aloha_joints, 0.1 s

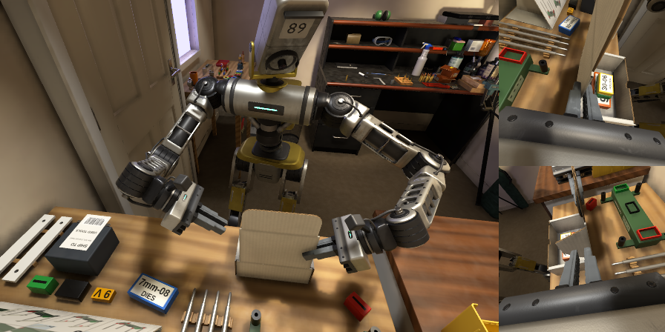R joints 57 15 -30 78 90 -94 127, 500 -7 188, -14 81 -57, 99 17 0, 10. L joints 54 62 -53 95 -59 65 -62, 476 201 140, 14 -81 -58, -99 -17 0, 6. Torso joints 381. Base. Camera 826 149 641, -76 -21 -61, -28 96 2
[0.949, 1.086, -0.919, 1.652, -1.023, 1.141, -1.090, 0.05, 0.987, 0.257, -0.519, 1.362, 1.565, -1.639, 2.211, 0.09, 0.381, 0.000, 0.000, 0.000]

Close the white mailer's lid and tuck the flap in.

[0.949, 1.087, -0.919, 1.654, -1.025, 1.137, -1.086, 0.06, 1.081, 0.215, -0.519, 1.269, 1.571, -1.662, 2.218, 0.00, 0.381, 0.000, 0.000, 0.000]
